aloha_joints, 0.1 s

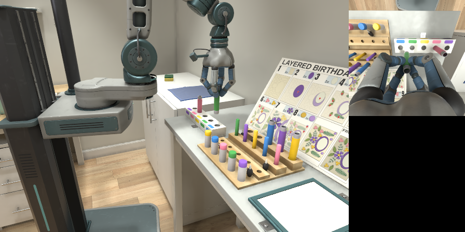R joints 12 -16 -3 130 1 52 -56, 496 -19 162, 1 -1 -100, 51 86 0, 14, tips 0 -18 156, 17 0 157, 0 15 157, -15 0 157. Torso joints 593. Base. Camera 255 -813 406, 9 92 -38, 99 -11 -3
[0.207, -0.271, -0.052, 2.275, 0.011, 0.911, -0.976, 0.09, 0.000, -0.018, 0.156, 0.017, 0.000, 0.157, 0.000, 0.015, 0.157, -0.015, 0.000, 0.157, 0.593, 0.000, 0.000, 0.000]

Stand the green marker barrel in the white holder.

[0.181, -0.281, -0.072, 2.336, 0.004, 0.875, -0.933, 0.00, 0.000, -0.007, 0.151, 0.001, 0.000, 0.148, 0.000, -0.003, 0.147, 0.002, 0.000, 0.148, 0.593, 0.000, 0.000, 0.000]
